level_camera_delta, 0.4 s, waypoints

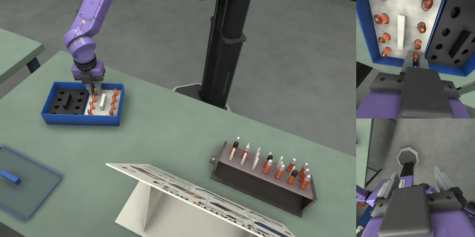R -232 146 1281, 0 100 0, -28 0 96, 94. L -276 694 660, 1 100 2, -100 1 0, 18. Base. Camera 1587, 3 79 61, 100 -4 0

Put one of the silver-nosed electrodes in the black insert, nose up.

L500390499
